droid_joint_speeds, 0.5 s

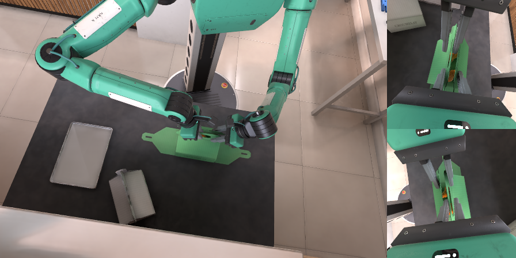R joints 68 61 -81 123 -101 64 -9, 494 -195 165, 14 38 -91, 94 -35 0, 13. L joints 35 -2 -39 93 -124 99 -52, 502 -133 141, -21 -58 -79, -94 34 0, 29. Torso joints 677. Base. Camera 767 -351 961, -34 16 -93, 20 97 9

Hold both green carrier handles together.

[0.22, 0.26, 0.07, 0.10, 0.36, 0.09, -0.18, 0.88, 0.02, -0.01, 0.00, -0.07, 0.01, -0.02, -0.04, 0.88, -0.003, 0.000, 0.000, 0.000]
